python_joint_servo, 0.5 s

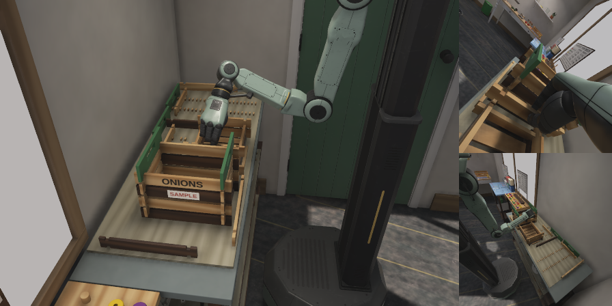R joints 3 3 112 47 -97 -74, 495 139 158, 16 16 -98, 13 98 18, 0, tips 20 43 148, 22 66 150, 8 53 78, -13 46 71. Torso joints 787. Base. Camera 294 1272 948, 10 -81 -58, -99 -12 -1
arm.servo_j([0.052, 0.046, 1.951, 0.815, -1.701, -1.290])
arm.gripper.move(0.000)
arm.move_thumb(0.020, 0.043, 0.148)
arm.move_index(0.022, 0.066, 0.150)
arm.move_middle(0.008, 0.053, 0.078)
arm.move_ring(-0.013, 0.046, 0.071)
torso.move(0.787)
base.move(0.000, 0.000, 0.000)

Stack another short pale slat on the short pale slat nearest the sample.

arm.servo_j([0.032, 0.041, 1.939, 0.775, -1.681, -1.298])
arm.move_thumb(0.021, 0.058, 0.143)
arm.move_index(0.024, 0.052, 0.144)
